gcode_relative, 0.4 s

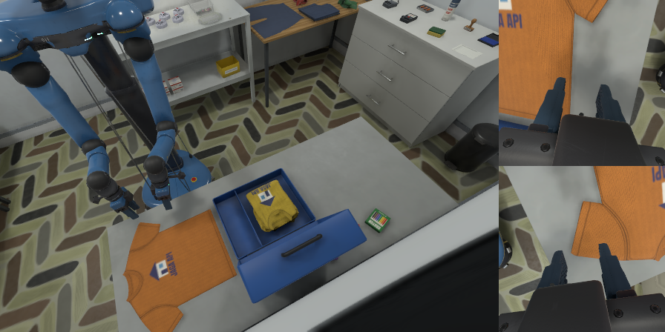R 582 -33 900, 24 14 -96, 97 1 25, 43. L 596 121 911, 24 -15 -96, -97 -2 -24, 41. Base. Camera 1134 407 1823, -55 11 -83, 30 95 -8

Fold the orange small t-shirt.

T1 G91 G1 X1.7 Y-11.7 Z-31.6 A-4.5 B6.5 C3.1 S37.7
T2 G91 G1 X23.5 Y75.8 Z-18.4 A4.5 B7.4 C6.4 S34.4
